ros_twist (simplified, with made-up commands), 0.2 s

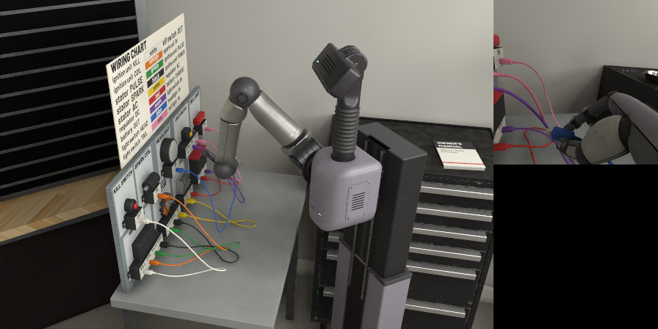R 222 -487 189, 11 -72 -68, -93 -32 20, 2, tips 13 27 104, 15 47 105, 6 38 52, -9 36 47. Base. Camera 809 1054 1122, -35 -80 -49, -91 40 -1

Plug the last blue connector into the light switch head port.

twist: {linear: {x: 0.116, y: -0.090, z: 0.104}, angular: {x: -0.07, y: 0.17, z: 1.15}}
gripper: {position: 0.000}
thumb: {thumb_x: 0.000, thumb_y: 0.011, thumb_z: 0.000}
index: {index_x: 0.001, index_y: -0.005, index_z: -0.005}
middle: {middle_x: 0.000, middle_y: 0.000, middle_z: 0.000}
ring: {ring_x: 0.000, ring_y: 0.000, ring_z: 0.000}
cmd_vel: {linear: {x: 0.000, y: 0.000}, angular: {z: 0.00}}
